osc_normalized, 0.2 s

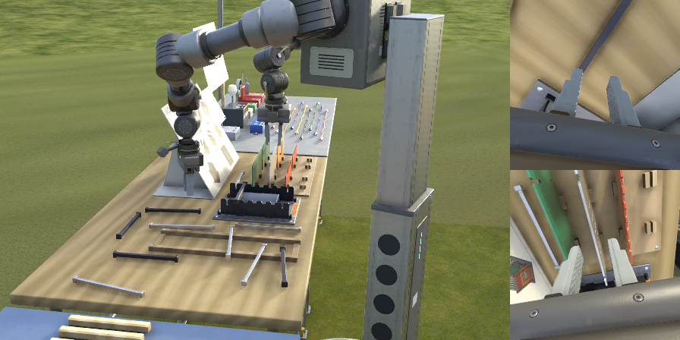R 414 -221 150, 0 0 -100, -94 -35 0, 32. L 511 152 68, 0 0 -100, 74 -68 0, 31. Base. Camera -553 1608 708, 47 -83 -31, -87 -50 1

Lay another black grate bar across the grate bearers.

[0.000, 0.000, 0.000, 0.000, 0.000, 0.000, 0.42, 0.099, 0.084, -0.033, -0.001, 0.003, -0.225, 0.43, 0.000, 0.000, 0.000]
